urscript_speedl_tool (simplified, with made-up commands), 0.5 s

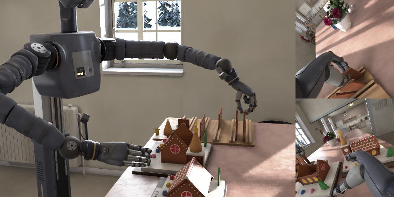R -53 456 1210, 57 44 69, 81 -20 -55, 96, tips 15 -12 123, 21 106 124, 4 106 125, -13 107 122, -28 104 102. L 430 428 1641, 0 100 0, -92 0 39, 12, tips 15 -32 124, 24 -58 125, 6 -60 125, -10 -40 66, -22 -39 59. Base. Camera 1480, 0 22 98, 100 2 0

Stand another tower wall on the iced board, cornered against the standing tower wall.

right: speedl(in_tool([0.000, 0.000, 0.000, 0.00, 0.00, 0.00]), a=5)
right: rq_move(0)
right: set_thumb([0.000, 0.000, 0.000])
right: set_index([0.000, 0.000, 0.000])
right: set_middle([0.000, 0.000, 0.000])
right: set_ring([0.000, 0.000, 0.000])
right: set_little([0.000, 0.000, 0.000])
left: speedl(in_tool([0.000, 0.000, 0.000, 0.00, 0.00, 0.00]), a=5)
left: rq_move(250)
left: set_thumb([0.000, 0.000, 0.000])
left: set_index([-0.001, 0.005, -0.001])
left: set_middle([0.000, 0.014, 0.000])
left: set_ring([0.000, 0.000, 0.000])
left: set_little([0.000, 0.000, 0.000])
set_base([0.000, 0.000, 0.000])
